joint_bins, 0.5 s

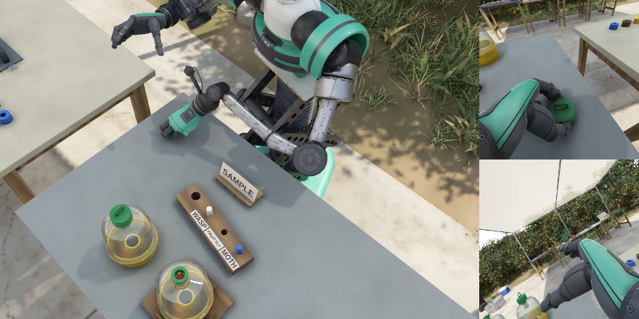R joints 27 38 -15 143 10 -49 102, 497 -90 328, 58 80 -15, 78 -49 40, 96, tips 15 -12 123, 21 106 124, 4 106 125, -13 107 122, -28 104 102. L joints 48 32 -63 122 17 -77 94, 465 -36 20, 9 -49 -87, -98 -19 1, 42, tips 15 -20 124, 24 -77 125, 6 -77 125, -10 -40 64, -21 -39 57. Torso joints 224. Base. Camera 815 825 1153, -33 -46 -82, -82 57 1

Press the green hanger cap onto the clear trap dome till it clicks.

127 128 128 128 127 129 128 255 128 128 128 128 128 128 128 128 128 128 128 128 128 128 128 137 128 133 135 137 112 132 70 128 127 127 128 131 127 128 131 127 128 128 125 128 128 126 129 128 128 128
